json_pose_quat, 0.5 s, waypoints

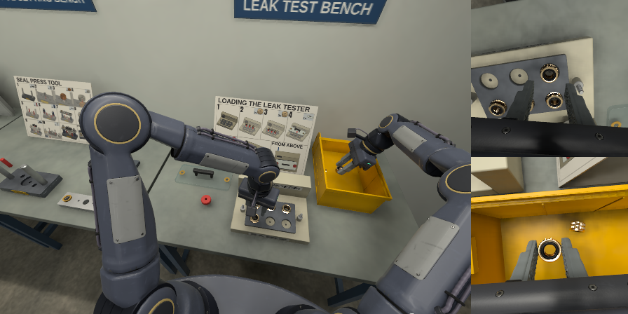R 595 -304 118, 1 36 -93, 100 -2 1, 30. L 371 0 111, 0 0 -100, 25 97 0, 39. Base. Camera 51 12 702, 67 12 -73, 17 -99 0
{"right": {"position": [0.595, -0.304, 0.118], "rotation": [0.127, -0.700, -0.689, -0.134], "gripper": 0.030}, "left": {"position": [0.371, 0.000, 0.111], "rotation": [0.002, 0.124, 0.992, 0.000], "gripper": 0.039}, "base": [0.000, 0.000, 0.000]}

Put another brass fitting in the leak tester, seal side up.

{"right": {"position": [0.565, -0.269, 0.184], "rotation": [0.126, -0.695, -0.695, -0.131], "gripper": 0.001}, "left": {"position": [0.378, 0.035, 0.128], "rotation": [0.000, -0.140, 0.990, 0.001], "gripper": 0.044}}
